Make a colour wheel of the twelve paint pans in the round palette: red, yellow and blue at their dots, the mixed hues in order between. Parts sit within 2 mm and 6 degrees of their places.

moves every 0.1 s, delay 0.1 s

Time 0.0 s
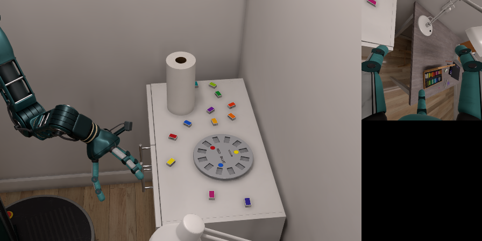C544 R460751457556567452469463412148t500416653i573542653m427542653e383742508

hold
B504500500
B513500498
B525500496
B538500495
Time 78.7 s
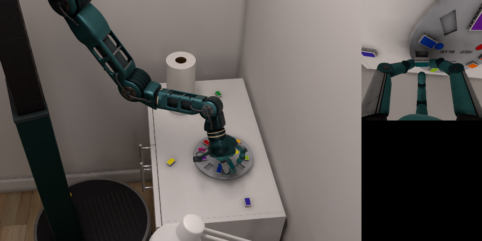C544 R544797513543589514517477596027t500476652i521512652m485509649e460738545

R500501501
R500505501
R500509501500501500500
R500510500t500505499i493495497
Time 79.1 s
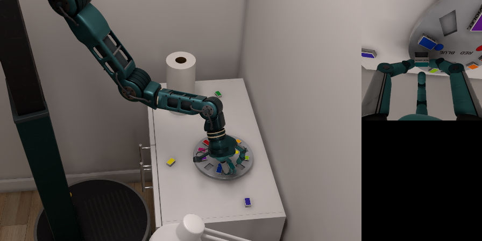C544 R544799513544589513517477596027t500476652i521512652m485509649e460738545

R500507500t500504499i495496498
Rt500501499i498499499
Rt500500499i501500500
Rt500499500i501501500m499501500
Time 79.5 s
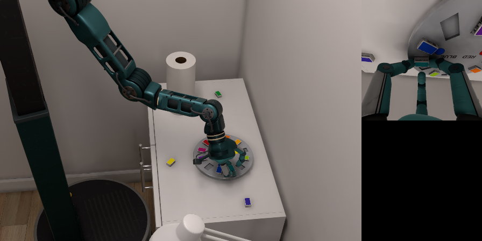C544 R544801513544589513518477596029t500475652i522513652m485509649e460738545

Rt500498500i502501500m498501500
Rt500497500i502501500m497502500
Ri502501500m497502500
hold
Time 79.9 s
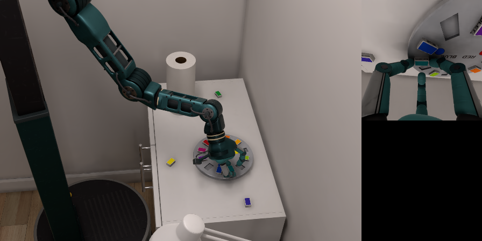C544 R544801513544589513518477596034t500472652i524514652m483510649e460738545

hold
hold
R500492500
R498483500500499500500
R489480503496496501500m496502501
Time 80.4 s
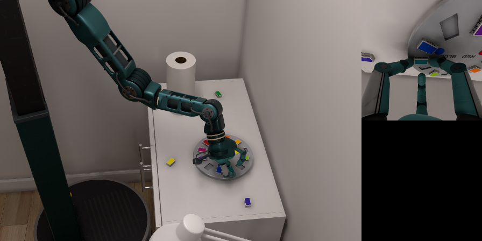C544 R544799513544589513518477596036t500472652i525514652m481511649e460739546

R478482505491493502500m495503502
R468485508488490502500t500499500i501501500m494503502
R463486510487488502500t500499501m496502502
R462487510487487503500
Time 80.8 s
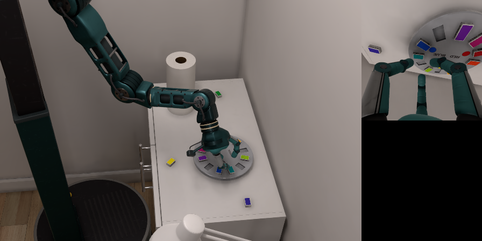C544 R536792514541591507509488599039t500471652i525514652m477513651e451744550

R463489509487487503500m498501501
R465491509488486503500
R468492509489486504500
R470493507489486504500
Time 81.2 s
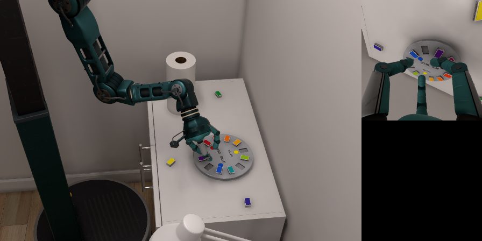C544 R518787519537593496487509599043t500470653i526515652m474515652e432751557

R471495507489485503500
R473496507489485503500
R475496507490485504500
R477498506490485504500
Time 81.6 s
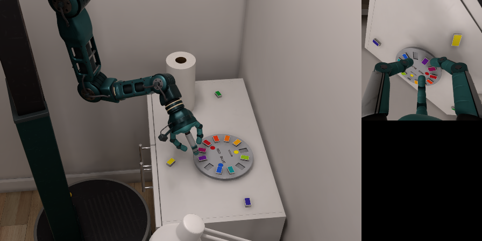C544 R507785521534593489468522592043t500471653i526515652m474515652e421753561

R478499506490485504500
R478499505490486505500
R479499504491485505500
R481499503492486504500
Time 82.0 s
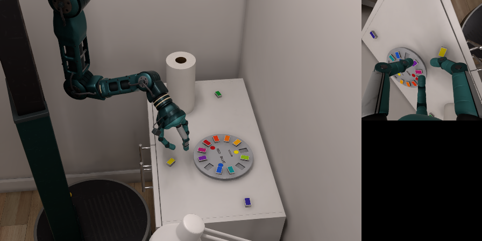C544 R496784523530593481445533576043t500471653i526515652m474515652e406752565

R483499502492487504500
R487499502493490504500
R492499501495493503500
R496500501498496501500
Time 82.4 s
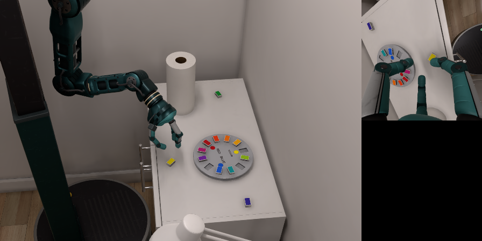C544 R489783524529593476431537562043t500471653i526515652m474515652e398751567

hold
hold
hold
R500502500
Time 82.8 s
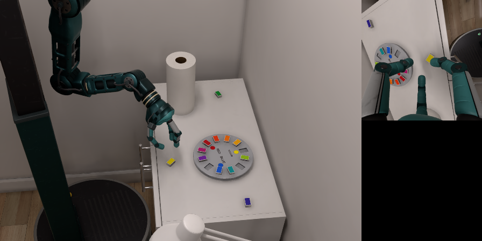C544 R489783524529593476429538560043t500471653i526515652m474515652e398751568

R500509500e501509500
R500517500e501518500
R500523500e500522500
R501524500e500521500
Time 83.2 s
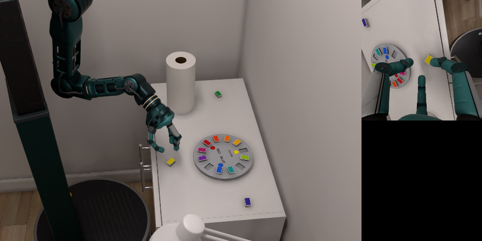C544 R489790524529593476429538560043t500471653i526515652m474515652e398757568

R500523500e500521500
R500517500e501521500
Re501513500
R500501500
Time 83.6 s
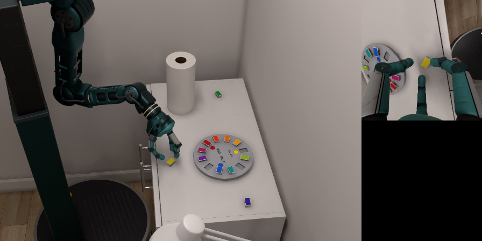C544 R489797524529593476429538560043t500471653i526515652m474515652e398765568

hold
hold
hold
R503511497500499500500
R506521495500498500500
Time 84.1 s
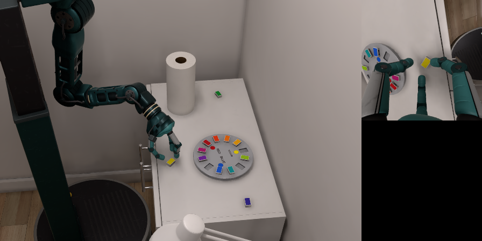C544 R489797524529593476429538560043t500471653i526515652m474515652e398764568

R507521495
R505516496
R503508497
hold
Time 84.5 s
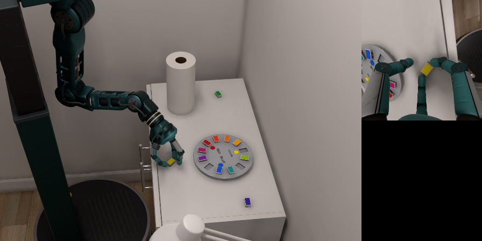C544 R491806522529593477428537559043t500471653i526515652m474515652e400765568

R500500500
Rt500503500i498499500m502499500
Rt500505500i496498500m504498500
Rt500505500
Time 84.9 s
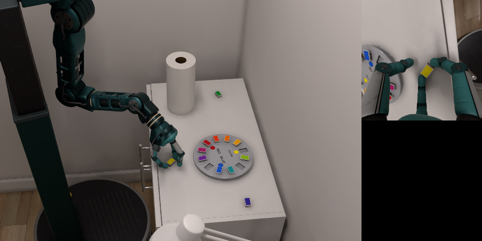C544 R491806522529593476428538559039t500473653i524514652m476514652e400765568

Rt500501500i499499500m501499500
Rt500504498i496497498m505497498
Rt500507498i492495497m508495497
Rt500506498
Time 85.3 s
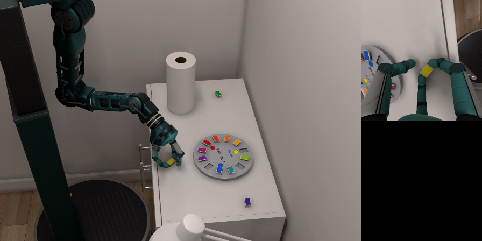C544 R491806522529593476428538559033t500477652i522513652m478513652e400765568

Rm507496497
Rt500495502i499500501m500500501
Rm501500501
hold
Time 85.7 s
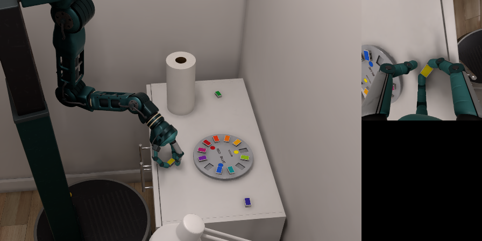C544 R491806522529593476428538559033t500478652i522513653m478513653e400765568

R500499500i498499500
R500492500
R502483500500501500500m503499500
R513477501501505500500i497498499m503498499
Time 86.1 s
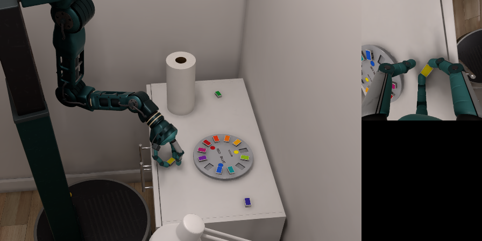C544 R492802522529593476429538559033t500476653i522513653m478513653e400765568

R526478501503510500500
R539480500504514500500
R548483499503517500500i496498499
R552488500503517499500i496498498m503498498
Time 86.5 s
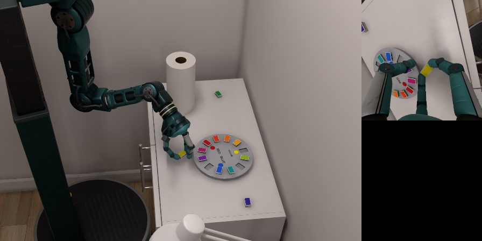C544 R504794522526594476439535571033t500476653i522513653m478512653e413766563

R553492501502516499500
R553496504501514500500i496498498m504498498
R552499508500512501500
R551503511499510501500
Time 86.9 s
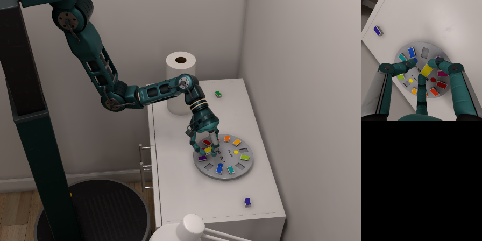C544 R529792524519594472459533585033t500476653i521512653m478513653e447760560

R550505514498508501500i496497499
R545508516498507501500
R539509516497507501500i495497498m505497498
R530509513498506501500
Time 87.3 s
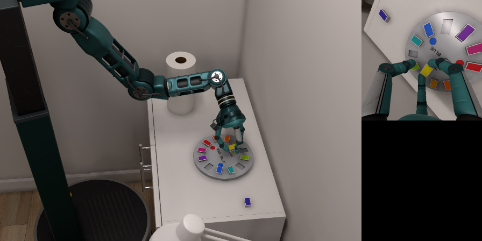C544 R548794530514593467468536588033t500476653i521512653m478512653e469748563

R523508511499505501500
R515507508499503501500
R508506505499502500500
R503504503
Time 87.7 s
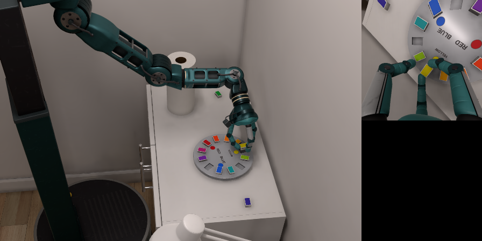C544 R555797533511593464472537589032t500476653i521512653m478512653e478739566

Rm506497498
R499500500500500500500i495497498
hold
hold
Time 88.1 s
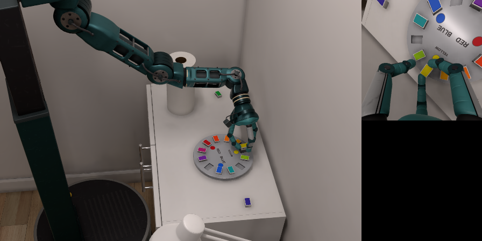C544 R556797534511593464473538589032t500476653i521512653m479512653e480737566

R500506500500501500500m506496498
R499511500
R499510501
R500507501t500497500i497498498m504498498
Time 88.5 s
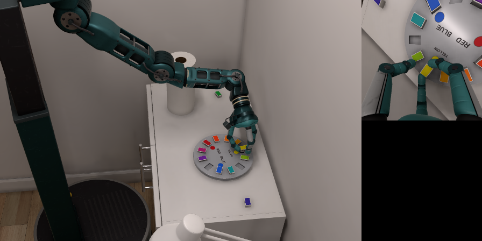C544 R555800534511593464474538589032t500476653i521512653m479512653e481736566

Rt500494500i500500498m501500498
R500501500i501501498m500500498
Rm499501499
Ri501501500m499501500
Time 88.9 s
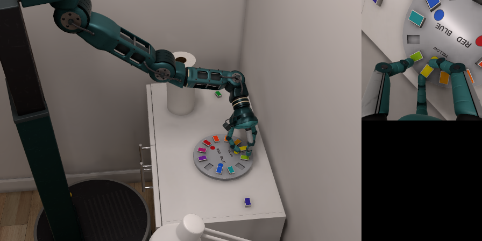C544 R556802534511593464474538589038t500470653i523513651m478513651e482735566

Ri502501500m498501500
Ri502501501m498501501
Ri502501501m497501501
hold
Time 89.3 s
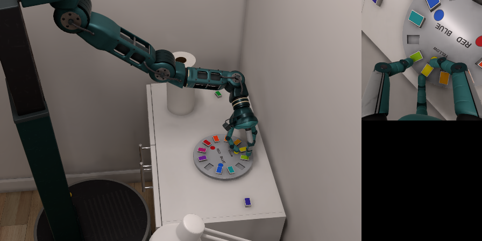C544 R556801534511593464474538589041t500470653i525514652m476514652e482735566

Rm498501501
Ri501501501m498501501
R500499500
R500492500m498501501
R500484499501501500500
R499483494503503496500
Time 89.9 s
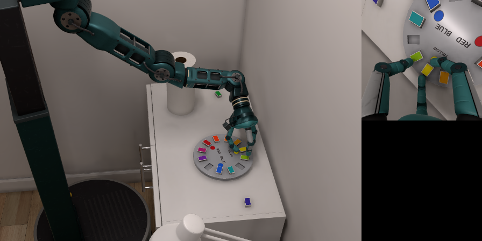C544 R556799534511593464474537589043t500470653i526515653m474515653e480737566

R497487487506505492500
R495490480508508490500m500500499
R495490476509509489500
R495491474510509488500
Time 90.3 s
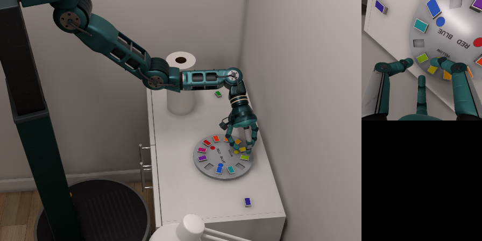C544 R555794528519594472486531594043t500470653i526515653m474515653e475743561

R495491474511509488500
R495491473511509489500
R494492473511509490500
R495494472511509490500
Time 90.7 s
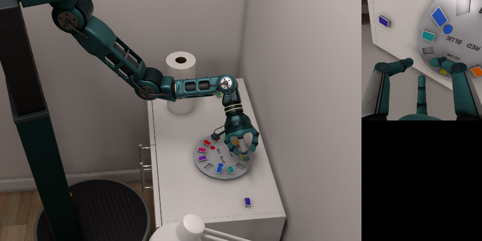C544 R553790518530594482501518598044t500470653i526515653m474515652e471746555

R495497471511510489500
R496502470512509489500
R496507468512509490500
R495511464512509490500
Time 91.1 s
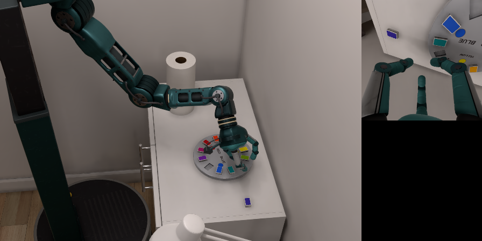C544 R551789505545589495518497598044t500470653i526515653m474515652e466747544

R495513460511508489500
R495514459511508490500
R495513460510507491500
R497511468508506493500
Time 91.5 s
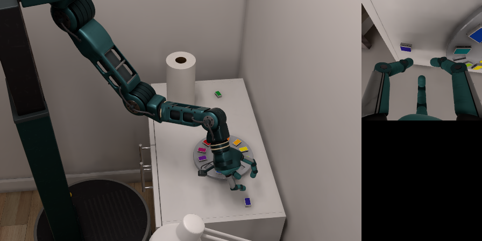C544 R550795488557582503528477593044t500470653i526515653m474515652e464745534

R498509478506505495500
R500505490503503497500
R500501497
hold
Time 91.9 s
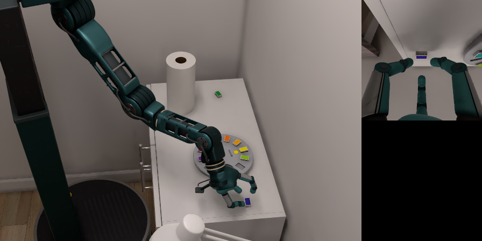C544 R549798480563578506531468589044t500470653i526515653m474515652e464743529

hold
R507509501
R514518502500501500500
R514518502
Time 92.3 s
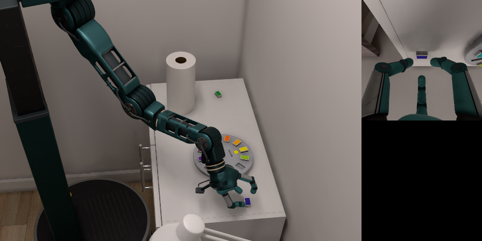C544 R551800480563578506531468590044t500470653i526515653m474515652e467740529

R510513501
R506506501
hold
hold
